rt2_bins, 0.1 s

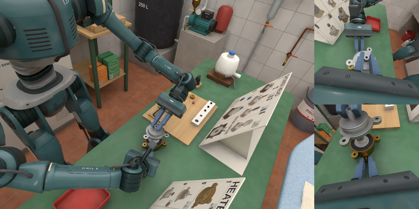R 495 -10 18, -11 79 -60, 99 13 0, 11. L 484 54 112, -15 -82 -56, -98 18 0, 15. Base. Camera 640 -383 652, -26 68 -68, 88 46 12

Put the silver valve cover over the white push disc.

0 128 128 128 128 128 128 255 128 128 128 129 128 128 237 128 128 128
